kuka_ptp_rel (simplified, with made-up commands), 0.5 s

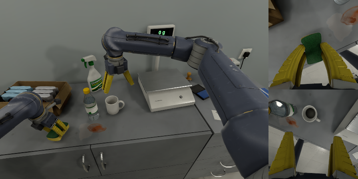R joints 91 34 -86 95 130 -116 94, 621 -179 221, 0 0 -100, 10 -100 0, 110. L joints 60 34 -66 99 97 -107 51, 623 161 50, 15 -13 -98, -64 -77 0, 44. Camera 98 -35 646, 71 -31 -63, -41 -91 0

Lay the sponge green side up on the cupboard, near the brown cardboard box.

R: PTP_REL {A1 0.01, A2 0.03, A3 0.00, A4 0.05, A5 0.00, A6 0.01, A7 0.03}
L: PTP_REL {A1 -2.24, A2 0.64, A3 1.68, A4 -4.84, A5 -2.65, A6 3.34, A7 -7.36}
L: GRIP(41.9)
